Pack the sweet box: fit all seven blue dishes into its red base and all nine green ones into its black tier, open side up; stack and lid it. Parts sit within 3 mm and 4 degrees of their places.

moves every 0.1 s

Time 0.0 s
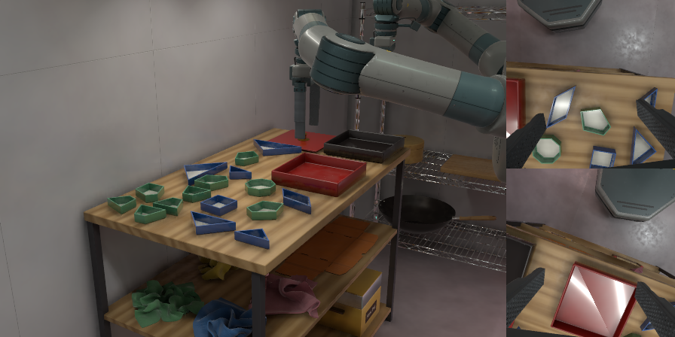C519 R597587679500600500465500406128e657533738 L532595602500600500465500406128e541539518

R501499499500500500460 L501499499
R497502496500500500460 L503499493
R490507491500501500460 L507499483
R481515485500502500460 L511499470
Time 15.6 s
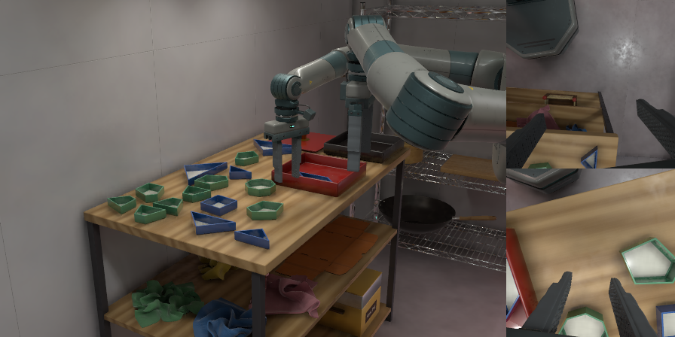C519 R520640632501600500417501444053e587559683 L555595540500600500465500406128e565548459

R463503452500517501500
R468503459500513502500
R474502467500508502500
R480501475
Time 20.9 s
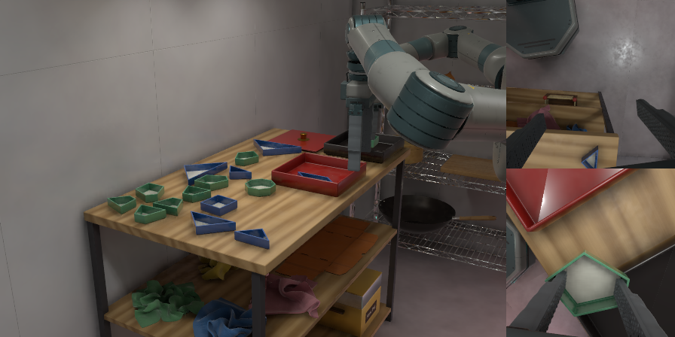C519 R597638726499600500471500596067e679556747 L555595540500600500465500406128e565548458

R532510537500509500500
R525511529
R518511521
R511508512
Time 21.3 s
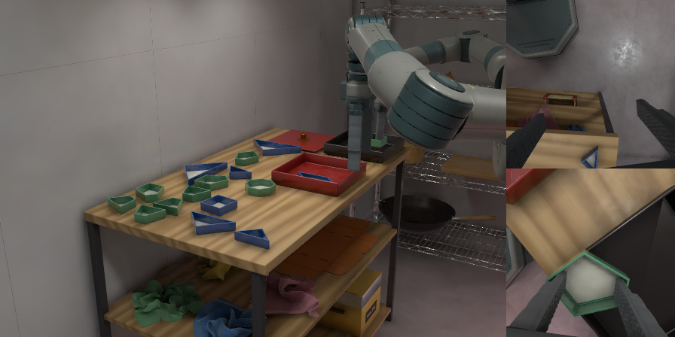C519 R607642737499600499478500598067e691560748 L555595540500600500465500406128e565548459

hold
hold
hold
R501498500
hold
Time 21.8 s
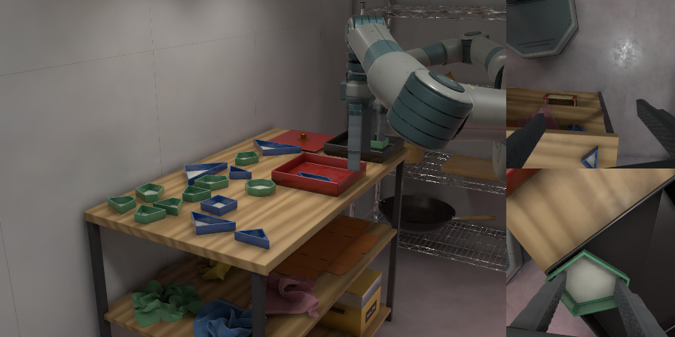C519 R608644738499600500478500598067e692561748 L555595540500600500465500406128e565548459

hold
hold
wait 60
R501501498
R501504497
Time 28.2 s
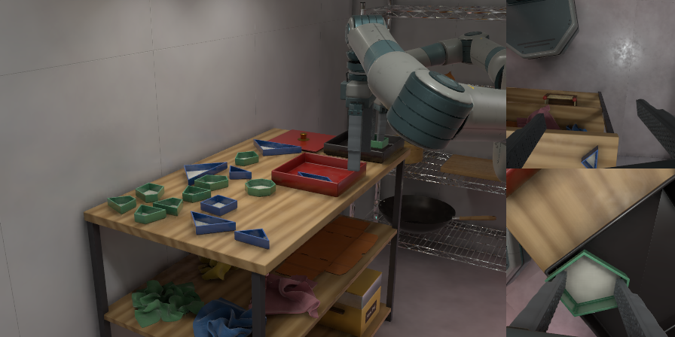C519 R608644738499600500478500598067e692561748 L555595540500600500465500406128e565548459

R501509497500499500500
R501515499
R501519499
R501520500
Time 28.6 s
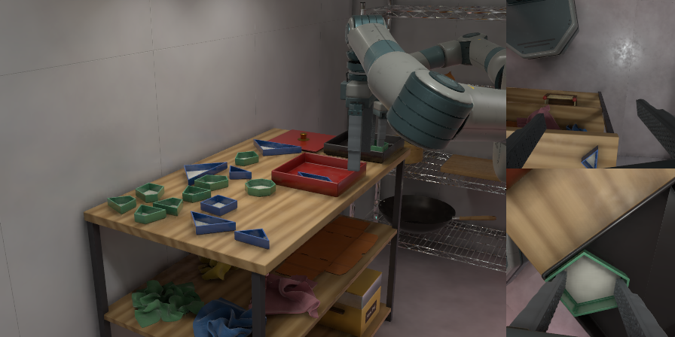C519 R608649738500600500477500597067e691562748 L555595540500600500465500406128e565548459

R501517499
R501513499
R500508499
R500505499
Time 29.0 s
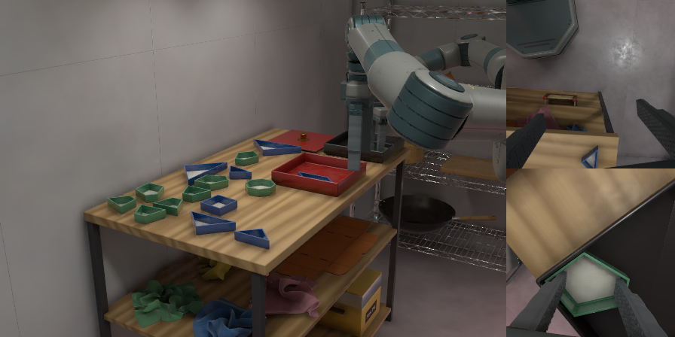C519 R608654738500600500477500597067e690563748 L555595540500600500465500406128e565548459

hold
R501501499500500500490
R501500500500500500490
R501499500500500500495
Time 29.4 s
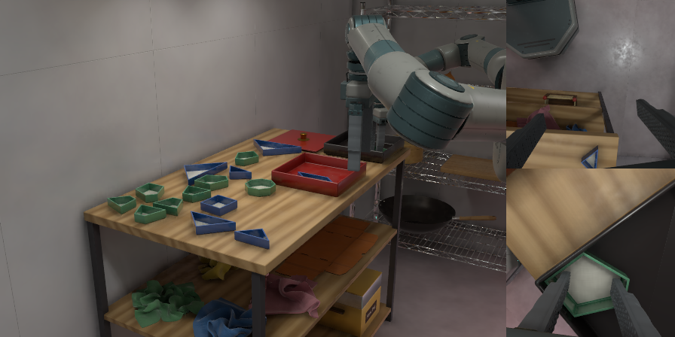C519 R608655738500600500477500597057e690564748 L555595540500600500465500406128e565548459

R501496500
R501492499
R501483499
R500471499
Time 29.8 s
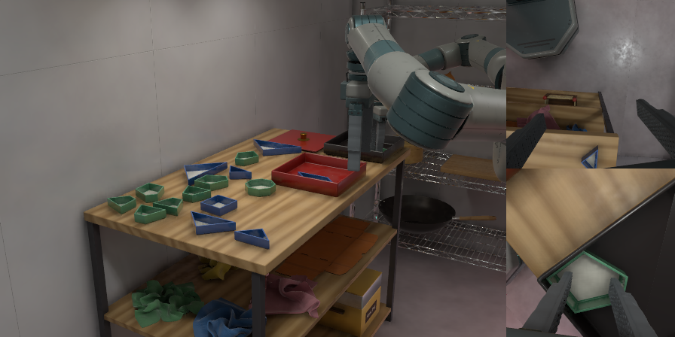C519 R608651738500600500477500597052e690563748 L555595540500600500465500406128e565548459

R500457498e504488499
R501446495e505486499
R502439486e503485499
R503438475e498482498
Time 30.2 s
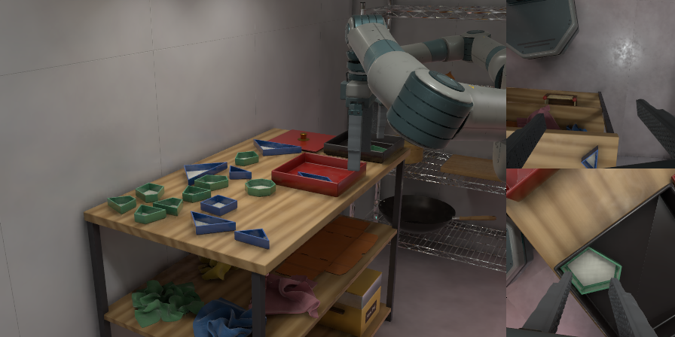C519 R608634736499600500478500597052e693560748 L555595540500600500465500406128e565548459

R503443462e492482498
R503449452e488481498
R504458443e484481498
R505464438500500499500e478478497
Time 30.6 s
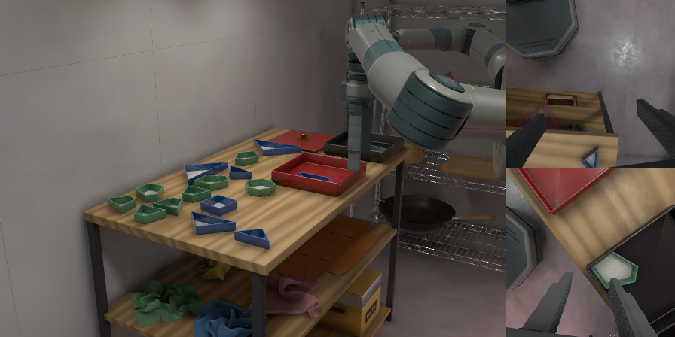C519 R608618720499600500478499597052e691554747 L555595540500600500465500406128e565548459

R505470437e474476496
R505473438e472475495
R504476444e472475494
R504479450
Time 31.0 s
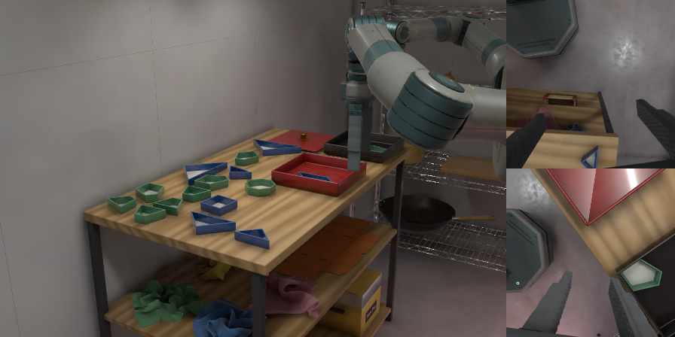C519 R609609701499600501478499597052e683546746 L555595540500600500465500406128e565548459

R504484460
R503488468
R502492481
hold
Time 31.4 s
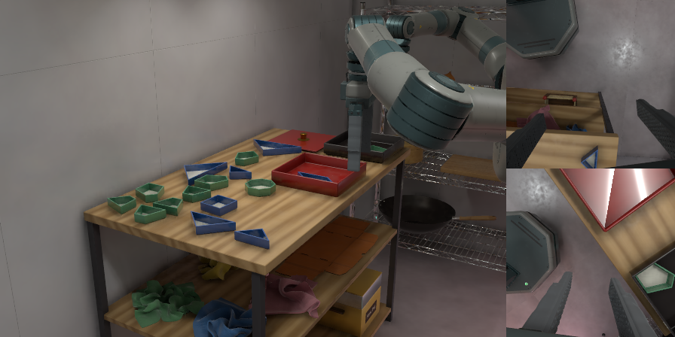C519 R610605691500600501478499597052e677540744 L555595540500600500465500406128e565548459

R501498497
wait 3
R501499499
R500499498
hold
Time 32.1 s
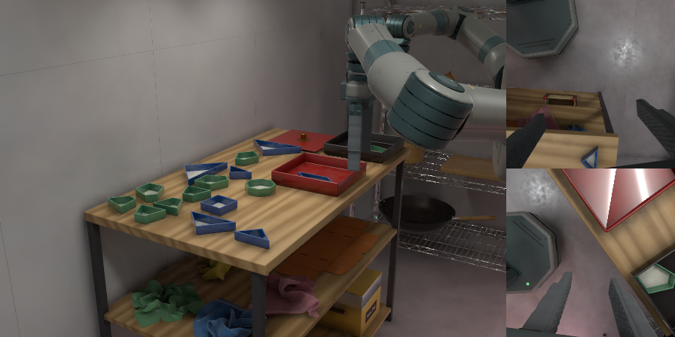C519 R610605691500600500478500597052e676540744 L555595540500600500465500406128e565548459

hold
hold
hold
B501500498
B503501491
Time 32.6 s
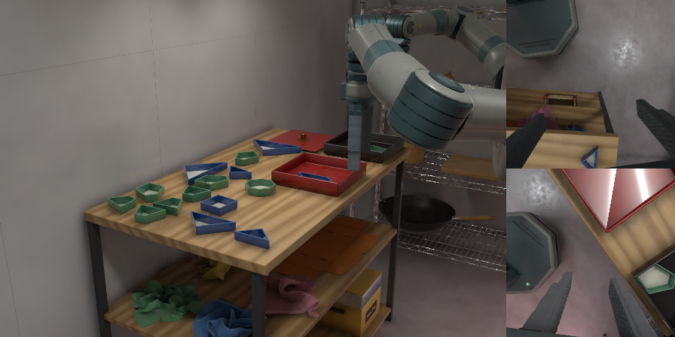C519 R610605690500600500478500597052e676540744 L555595540500600500465500406128e564548459

B506502482
B509502472
B512503463
B514504454
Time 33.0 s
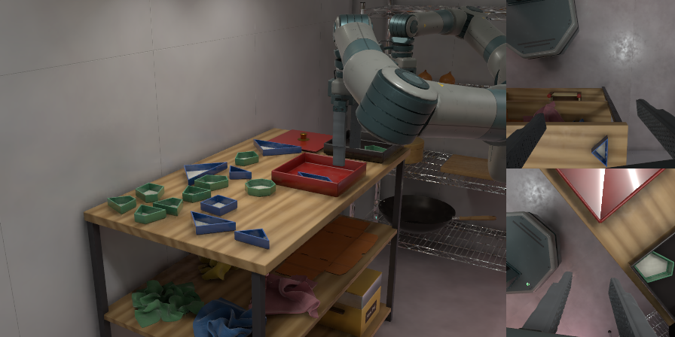C519 R615605696500600500486500599052e685540744 L548595551500600500458500409128e551548469

B517504446
B519504438
B521505432
R501500500 B523506428
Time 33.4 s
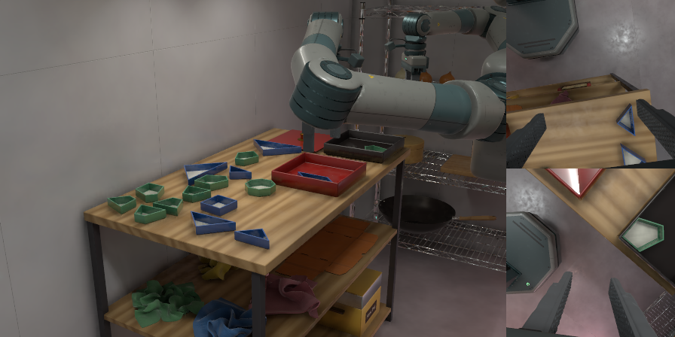C519 R629605707500600500504500600052e707540742 L537595577500600500442500418128e526548495

B524506424
B525505421
B526505419
B526506418
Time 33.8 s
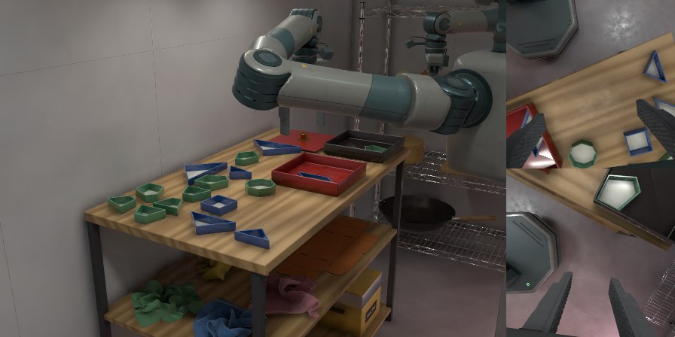C519 R650605718500600500527500596052e734540733 L530595612500600500425500434128e499548536

B525506419
B524505422
B523505426
B522505430
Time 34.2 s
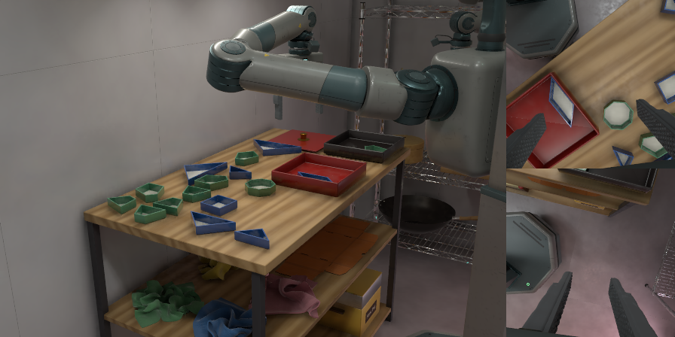C519 R673605723500600500549500587052e758540718 L531595649500600500411500454128e484548581

B521505435
B519505442
B516504449
B513503457
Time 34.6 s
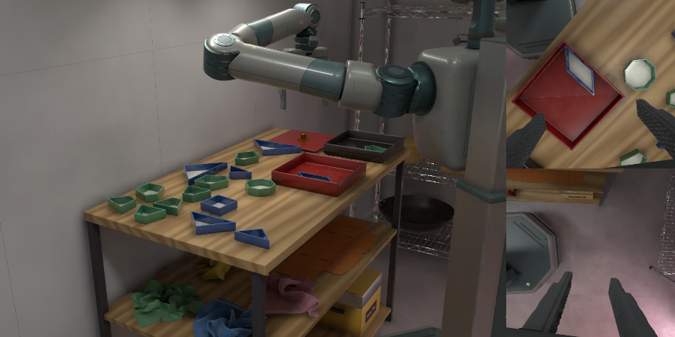C519 R690605724500600500564500577052e773540704 L538595676500600500405500470128e479548618

B510503466
B507502476
B504501486
hold
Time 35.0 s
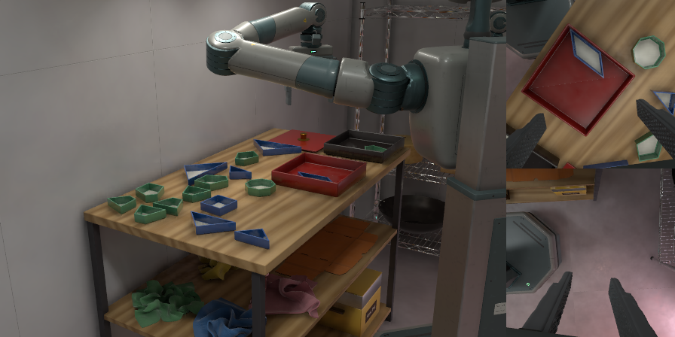C519 R698605723500600500569500572052e779540696 L542595687500600500402500478128e479548634

hold
hold
hold
hold
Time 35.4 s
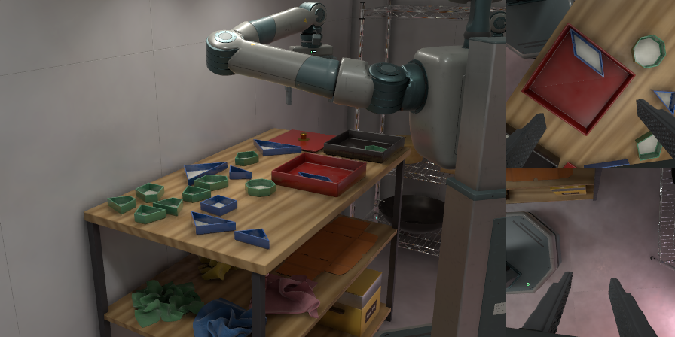C519 R698605722500600500569500572052e779540696 L542595687500600500402500478128e479548634

L492506500500499500460
L482513500500498500460
L469523501500494500460
L460530503500490500460
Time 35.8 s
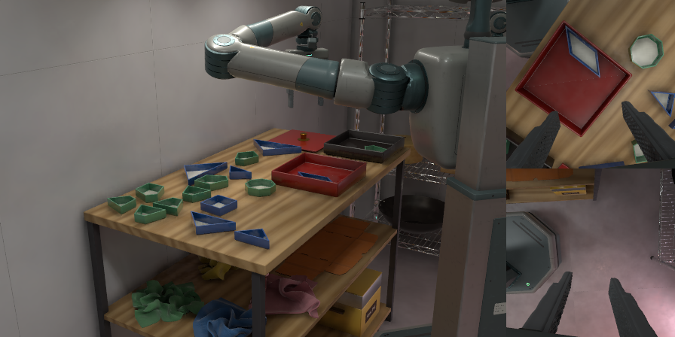C519 R698605722500600500569500572052e779540696 L538599687500600500403500476088e478551630

L452537504500486500460
L447541504501483500460
L444543504501482501460
L443544504501482501480
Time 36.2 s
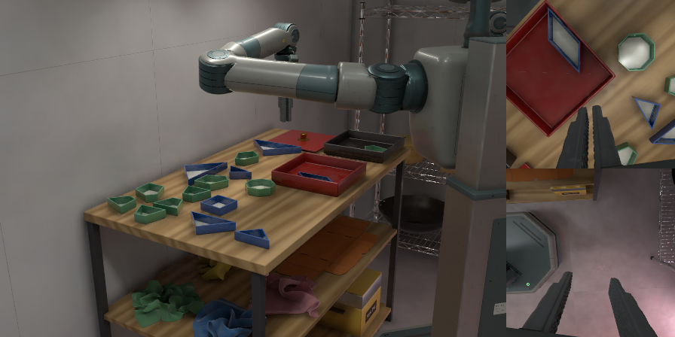C519 R698605722500600500569500572052e779540696 L521612689501600499409501459006e475560619

L443544504500482501500
L443544504500481501500
L444542504501482501500e499511481
L446541504501483501500e500507486
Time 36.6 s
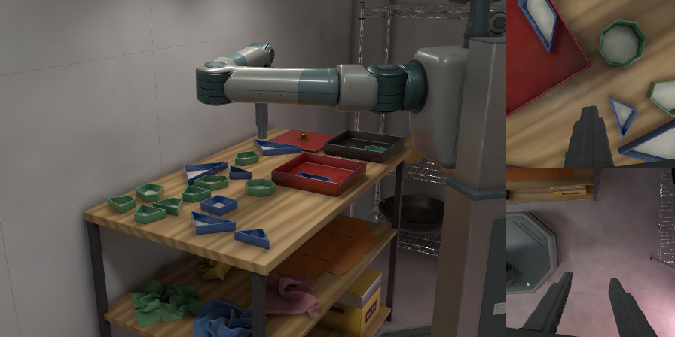C519 R698605722500600500569500572052e779540696 L505625691501600499418500443000e474565611

L451537504501486501500
L457532504501489501500
L466525503501493501500
L474519502
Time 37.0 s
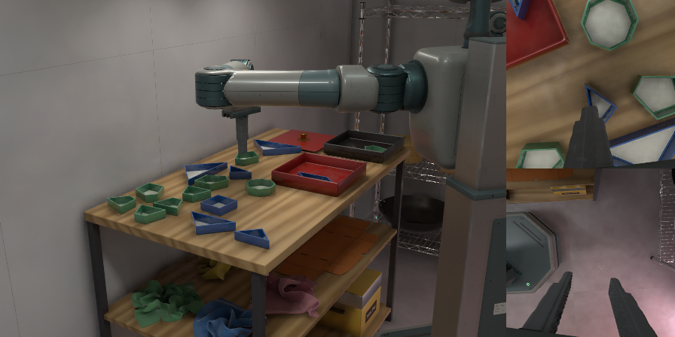C519 R698605722500600500569500572052e779540696 L487638692501600499428500430000e474567609

L484511501
hold
hold
hold
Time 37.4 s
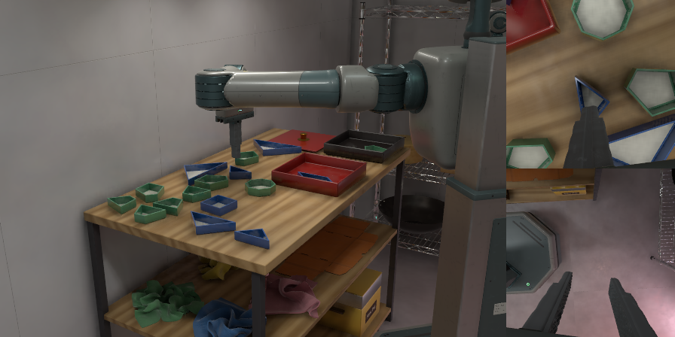C519 R698605722500600500569500572052e779540696 L483641693500600500429500429000e474568608

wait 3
L501499500
hold
hold
L500512499
L500525499500500501500
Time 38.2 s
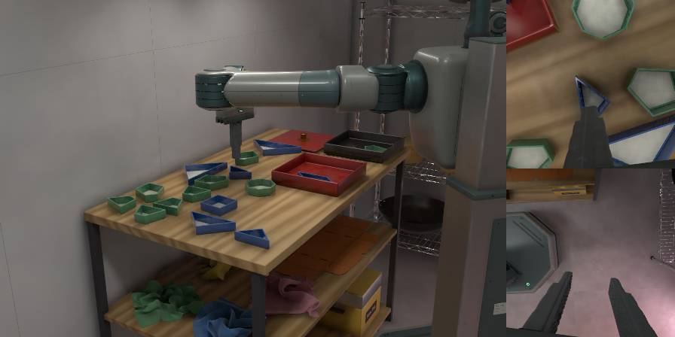C519 R698605722500600500569500572052e779540696 L483643693500600500429500429000e474568609

L500534499
L500534499
L501527499
L501520499
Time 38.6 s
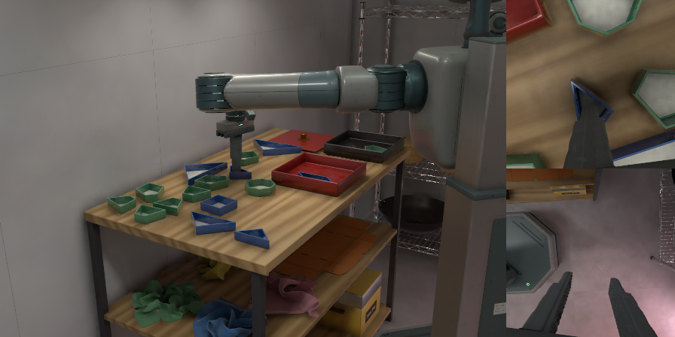C519 R698605722500600500569500572052e779540696 L483654693499600500429499429000e474570610

L501512499
L500507499500500500520
L500503500
L501502500
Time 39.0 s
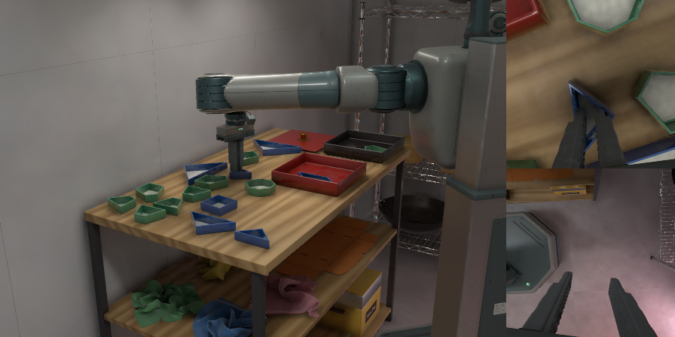C519 R698605722500600500569500572052e779540696 L483657693500600500429499429013e474571610

L501500500
L501497500
L501487499
L501475499500499500500
L504462500500496500500
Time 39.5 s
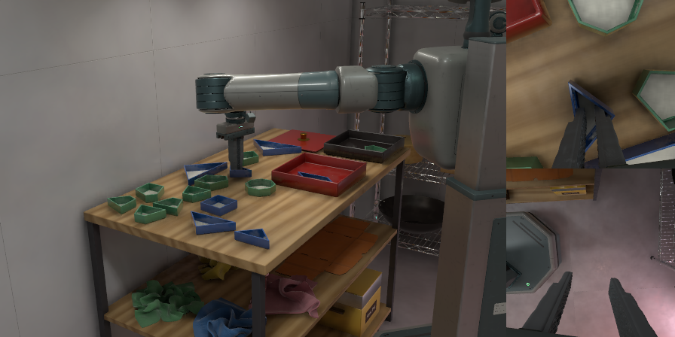C519 R698605723500600500569500572052e779540696 L483654693500600499429499429013e474571610

L509456502500491500500
L515462503500485500500
L519471505500480500500
L522482506500477500500
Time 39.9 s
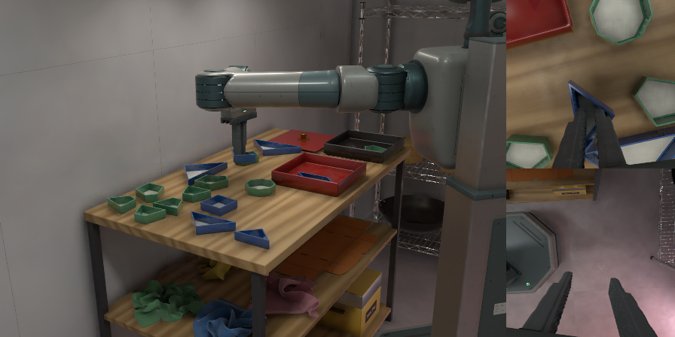C519 R698605722500600500569500572052e779540696 L487642694500600500440500420013e474569610

L524487506500476500500e501494513
L525491506500475500500
L526493506500475500500
L526495506500475500500
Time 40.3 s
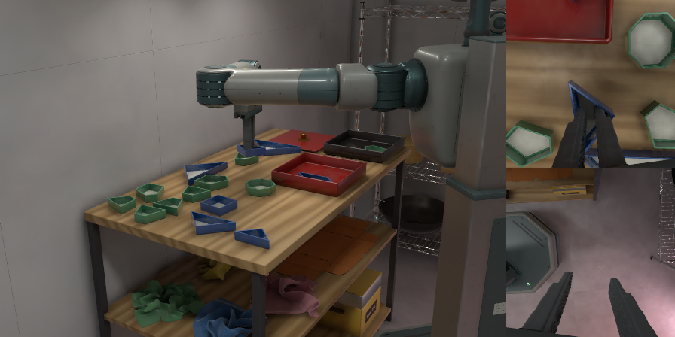C519 R698605722500600500569500572052e779539697 L495638696499600500465499406013e474567614

L526496507500475500500
L526497507500475500500
L526498507501475500500
L527498507501476500500
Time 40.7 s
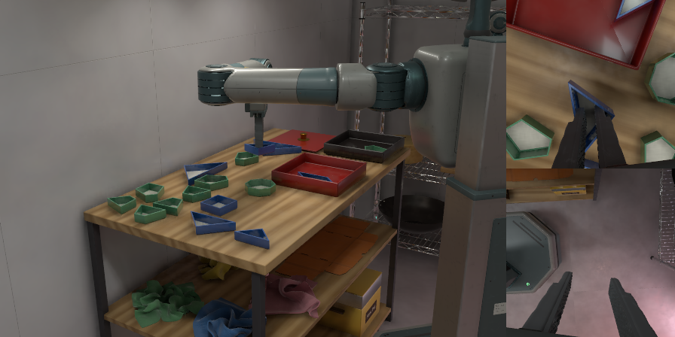C519 R698605722500600500569500572052e779539696 L503638699499600499493499400013e474567619

Re499500500 L526499506501475500500e502496517
L527499507500475499500
L526499507500475499500
L526499506500476499500
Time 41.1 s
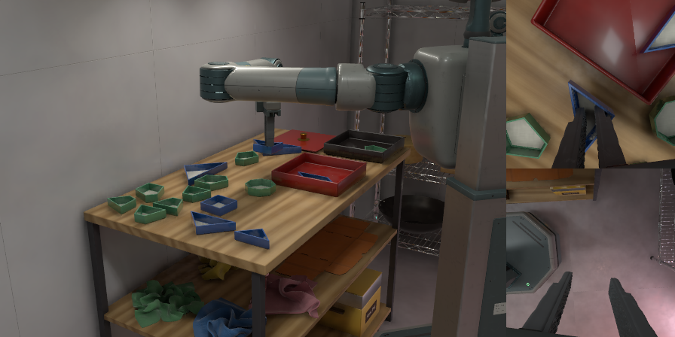C519 R698605722500600500569500572052e779539696 L512637701500600500522500402013e475566625

L526499506500476500500
L526500506500475500500
L527500507500475500500
L527501506500475500500
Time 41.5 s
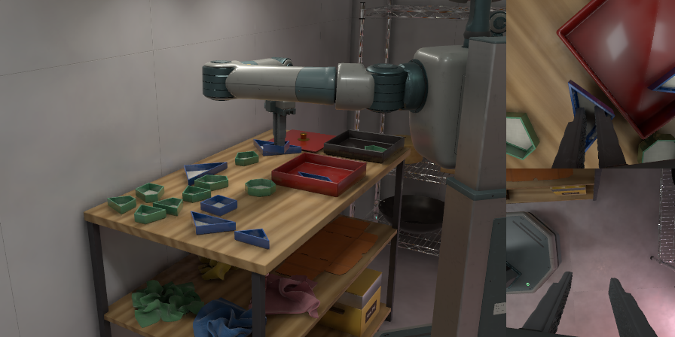C519 R698605722500600500569500572052e779539696 L520638703500600499549500413013e477566631

L526501507501475500500
L525502506501475500500
L526503507501475500500e506498521
L528506507500477500500
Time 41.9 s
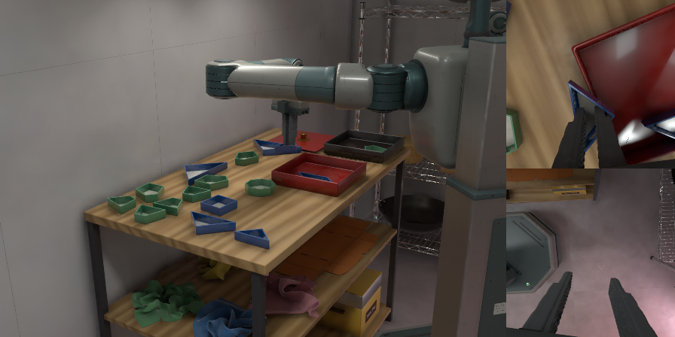C519 R698605722500600500569500572052e779539696 L529639706500600500572500430013e478566638

L530508508500479500500
L529510507500485500500
L524511506
L516508503
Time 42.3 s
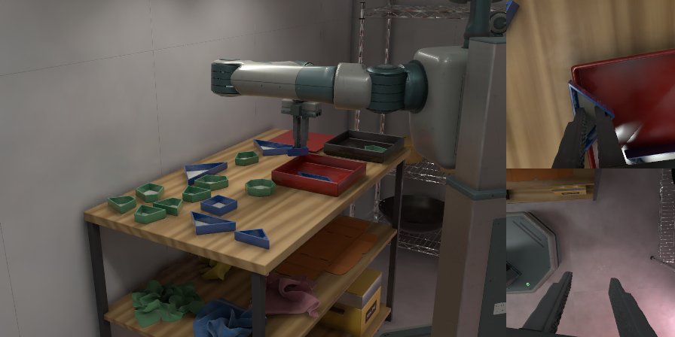C519 R698605723500600500569500572052e779540696 L538642708499600500584500445013e481567646

L508504501500499499500
hold
hold
hold
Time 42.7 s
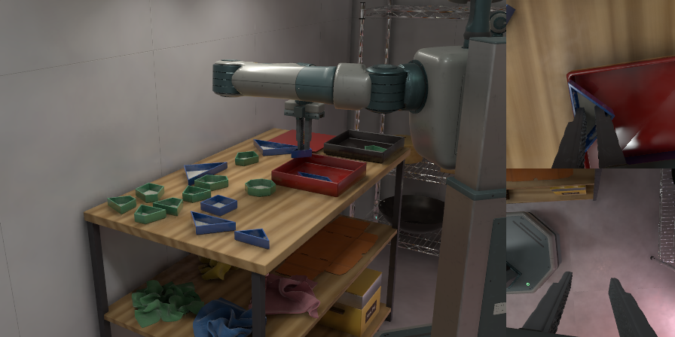C519 R698605722500600500569500572052e779540696 L540643709500600499584500446013e482568648

hold
hold
hold
hold
hold
hold
hold
hold
hold
hold
hold
L500499499
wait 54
L500501498501500500500
L500504497
L500510497501500501500
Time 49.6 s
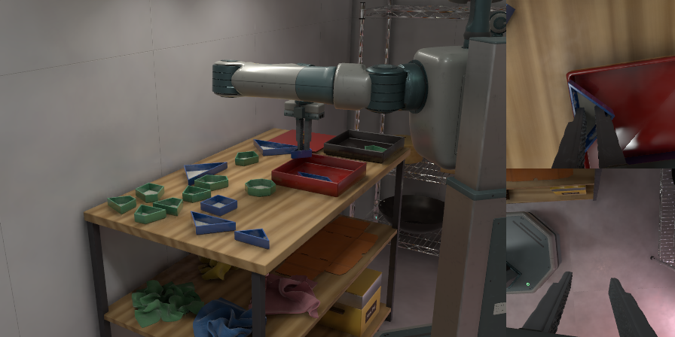C519 R698605723500600500569500572052e779540696 L540644708500600500584500446013e482568647

L500516498
L500520499
L500521499
L500517499
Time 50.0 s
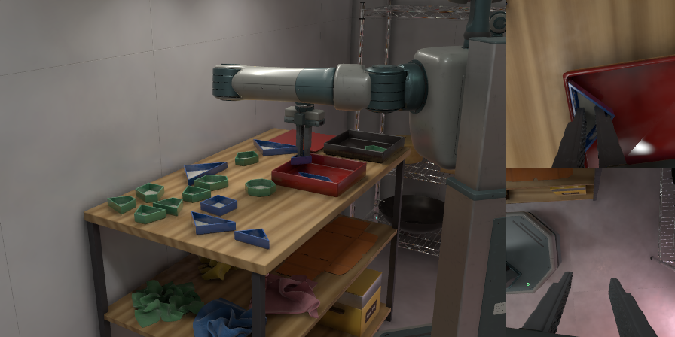C519 R698605723500600500569500572052e779540696 L540650708499600500584501446013e482571647

L500513499
L501509499
L501505499
hold
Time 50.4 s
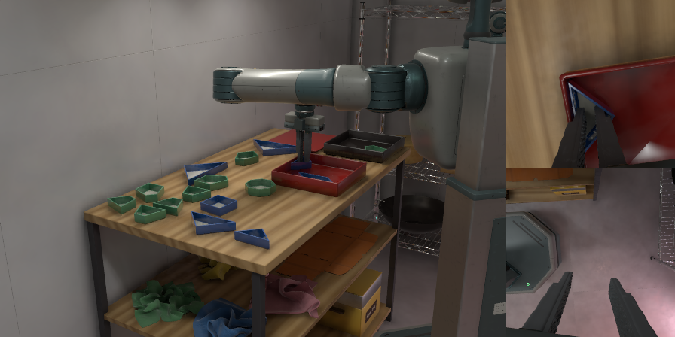C519 R698605722500600500569500572052e779540696 L540654708499600500584501446013e482573648

L500501499
hold
L500500499500500500493
L500500499500500500493
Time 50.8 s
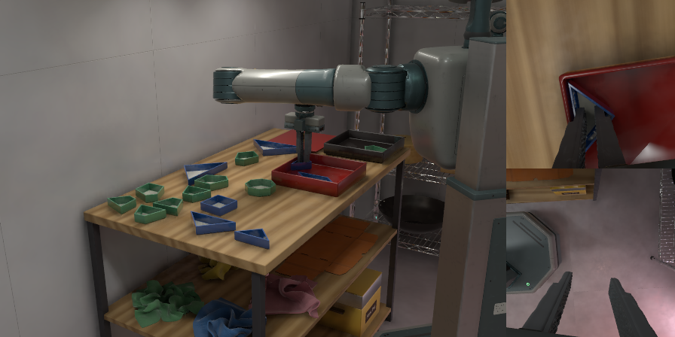C519 R698605722500600500569500572052e779540696 L540654708499600500584501446003e482573648

L500500499500500500495
hold
L500493499
L500482499
